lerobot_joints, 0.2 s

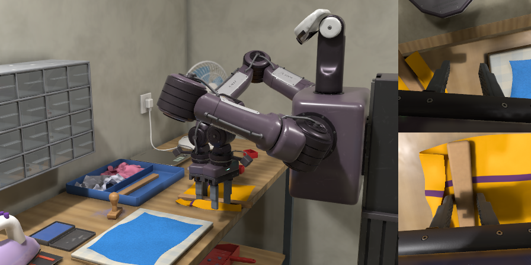R joints 117 17 -122 105 -61 19 -8, 446 -55 838, 0 0 -100, 5 -100 0, 37. L joints 116 28 -106 130 -73 16 171, 334 68 882, 0 0 -100, 35 94 0, 45. Torso joints 621. Base. Camera -99 1254 1405, 38 -89 -24, -92 -39 -1
{"right_j1.pos": 116.9, "right_j2.pos": 17.1, "right_j3.pos": -122.0, "right_j4.pos": 105.1, "right_j5.pos": -60.8, "right_j6.pos": 18.9, "right_j7.pos": -7.6, "right_grip.pos": 34, "left_j1.pos": 116.5, "left_j2.pos": 27.9, "left_j3.pos": -105.7, "left_j4.pos": 129.5, "left_j5.pos": -72.7, "left_j6.pos": 15.7, "left_j7.pos": 170.6, "left_grip.pos": 41, "t1.pos": 621.3, "forward.pos": 0.0, "left.pos": 0.0, "turn_left.pos": 0.0}

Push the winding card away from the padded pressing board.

{"right_j1.pos": 116.9, "right_j2.pos": 17.1, "right_j3.pos": -122.1, "right_j4.pos": 105.0, "right_j5.pos": -60.9, "right_j6.pos": 19.0, "right_j7.pos": -7.7, "right_grip.pos": 30, "left_j1.pos": 116.5, "left_j2.pos": 27.9, "left_j3.pos": -105.7, "left_j4.pos": 129.5, "left_j5.pos": -72.7, "left_j6.pos": 15.7, "left_j7.pos": 170.6, "left_grip.pos": 41, "t1.pos": 621.3, "forward.pos": 0.0, "left.pos": 0.0, "turn_left.pos": 0.0}
